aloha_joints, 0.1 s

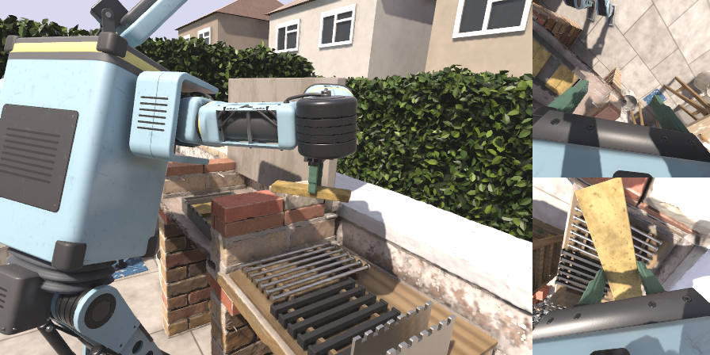R joints 96 105 -71 127 96 -93 108, 282 -494 265, 0 0 -100, 100 6 0, 56. L joints 129 67 -78 124 115 -110 63, 342 308 401, 0 0 -100, 0 100 0, 110. Torso joints 464. Base. Camera -538 -707 506, 89 39 -26, 41 -91 5
[2.258, 1.173, -1.359, 2.170, 2.010, -1.923, 1.094, 1.00, 1.672, 1.837, -1.240, 2.210, 1.679, -1.622, 1.892, 0.51, 0.464, 0.000, 0.000, 0.000]

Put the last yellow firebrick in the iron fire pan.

[2.256, 1.175, -1.360, 2.171, 2.009, -1.922, 1.092, 1.00, 1.652, 1.637, -1.182, 2.226, 1.672, -1.676, 1.981, 0.41, 0.464, 0.000, 0.000, 0.000]
